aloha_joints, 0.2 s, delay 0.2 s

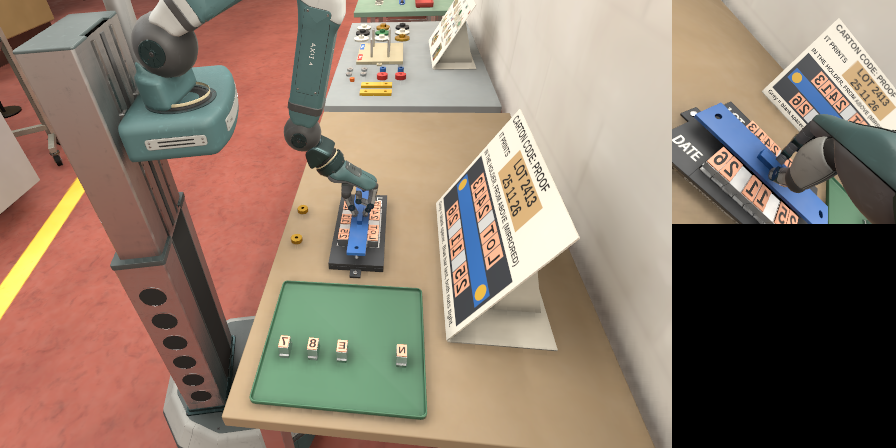R joints 15 52 142 -51 -4, 408 -77 65, 0 -4 -100, 98 -20 1, 1, tips 15 35 124, 16 57 125, 7 45 63. Torso joints 842. Base. Camera 296 -849 671, 5 77 -63, 99 -11 -5
[0.254, 0.903, 2.478, -0.892, -0.066, 0.01, 0.015, 0.035, 0.124, 0.016, 0.057, 0.125, 0.007, 0.045, 0.063, 0.842, 0.000, 0.000, 0.000]

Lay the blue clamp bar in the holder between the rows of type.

[0.253, 0.914, 2.472, -0.898, -0.065, 0.00, 0.017, 0.049, 0.120, 0.018, 0.045, 0.120, 0.007, 0.045, 0.063, 0.842, 0.000, 0.000, 0.000]
